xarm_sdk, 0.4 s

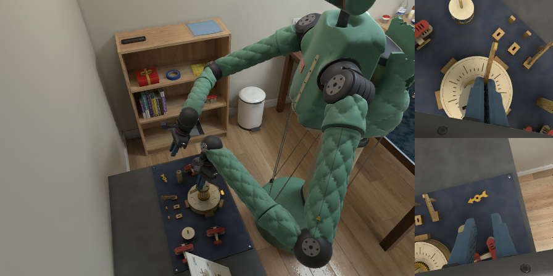R 749 173 169, 42 13 -90, 29 -96 0, 22. L 623 349 134, 27 29 -92, 73 -69 0, 3. Camera 564 1054 1136, 2 -71 -71, -100 1 -3
right.set_servo_cartesian([749.0, 173.1, 168.7, -180.0, -26.1, 16.6])
right.set_gripper_position(168)
left.set_servo_cartesian([622.9, 348.8, 133.8, 180.0, -23.4, 46.7])
left.set_gripper_position(21)

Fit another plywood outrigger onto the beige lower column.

right.set_servo_cartesian([749.2, 173.3, 168.4, -180.0, -26.1, 16.6])
left.set_servo_cartesian([622.5, 349.0, 133.7, 179.8, -22.9, 46.7])
left.set_gripper_position(130)
